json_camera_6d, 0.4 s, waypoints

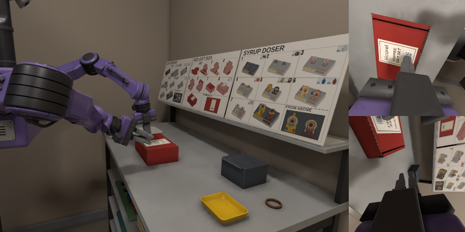R -97 87 793, 83 36 43, 40 -92 0, 13. L -117 95 949, 15 96 24, -91 23 -35, 0. Base. Camera 1225, 2 -98 -18
{"right": {"position": [-0.097, 0.087, 0.793], "rotation": [-0.396, -0.170, 0.902, 0.401, -0.916, 0.003], "gripper": 0.013}, "left": {"position": [-0.117, 0.095, 0.949], "rotation": [0.395, 0.165, -0.904, -0.906, 0.230, -0.355], "gripper": 0.000}, "base": [0.000, 0.000, 0.000]}

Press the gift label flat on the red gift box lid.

{"right": {"position": [-0.097, 0.086, 0.793], "rotation": [-0.396, -0.170, 0.902, 0.401, -0.916, 0.003], "gripper": 0.013}, "left": {"position": [-0.118, 0.092, 0.949], "rotation": [0.396, 0.166, -0.903, -0.906, 0.229, -0.355], "gripper": 0.000}, "base": [0.000, 0.000, 0.000]}
